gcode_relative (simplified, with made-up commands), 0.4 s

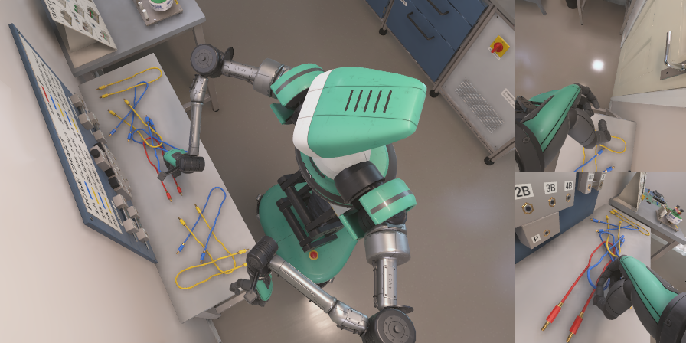R 488 -329 833, 28 3 -96, 10 -99 0, 0, tips 18 37 107, 19 50 109, 6 45 63, -10 43 56, -22 42 51. L 460 211 1066, 67 -20 -72, 41 -71 58, 14, tips 18 -26 106, 17 -68 108, 6 -43 74, -10 -40 66, -21 -39 60. Base. Camera 434 316 2209, -15 -33 -93, -88 47 -2

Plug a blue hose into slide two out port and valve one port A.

T1 G91 G1 X-11.3 Y62.4 Z0.0
T2 G91 G1 X0.0 Y0.0 Z0.0 A0.0 B0.0 C0.0 S14.2
